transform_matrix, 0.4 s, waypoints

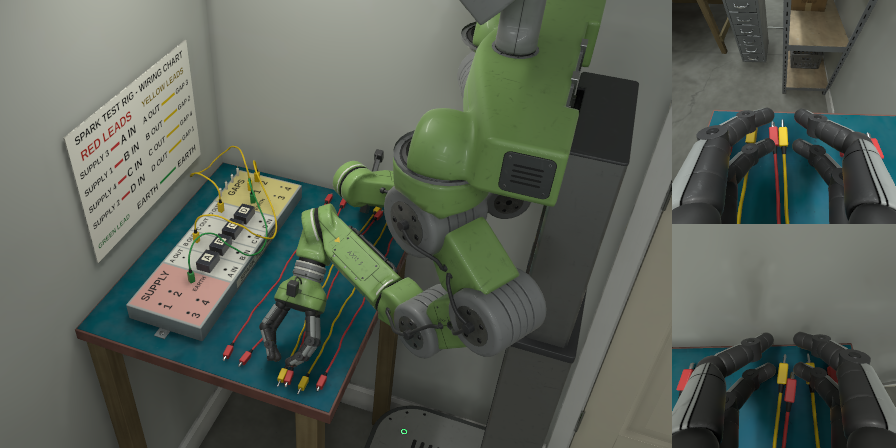R 306 -299 48, 0 -76 -65, -100 0 0, 19, tips 18 -18 147, 18 18 147, -18 18 147, -18 -17 146. L 316 237 49, 0 77 -64, 100 1 0, 20, tips 18 18 146, 18 -18 147, -18 -17 147, -18 18 147. Base. Camera -68 1014 1092, 27 -72 -64, -93 -36 2
right matrix: -0.002 -1.000 0.004 0.306 -0.648 -0.002 -0.762 -0.299 0.762 -0.004 -0.648 0.048; gripper: 0.019; thumb: 0.018 -0.018 0.147; index: 0.018 0.018 0.147; middle: -0.018 0.018 0.147; ring: -0.018 -0.017 0.146
left matrix: -0.006 1.000 -0.004 0.316 0.644 0.007 0.765 0.237 0.765 0.002 -0.644 0.049; gripper: 0.020; thumb: 0.018 0.018 0.146; index: 0.018 -0.018 0.147; middle: -0.018 -0.017 0.147; ring: -0.018 0.018 0.147
base: 0.000 0.000 0.000

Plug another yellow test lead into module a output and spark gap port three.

right matrix: -0.001 -1.000 0.001 0.308 -0.648 0.000 -0.762 -0.302 0.762 -0.001 -0.648 0.047; thumb: 0.018 -0.017 0.147; index: 0.018 0.017 0.147; ring: -0.018 -0.018 0.146
left matrix: -0.006 1.000 -0.009 0.318 0.643 0.011 0.766 0.236 0.766 -0.001 -0.643 0.047; thumb: 0.018 0.017 0.146; index: 0.018 -0.017 0.146; middle: -0.018 -0.018 0.147
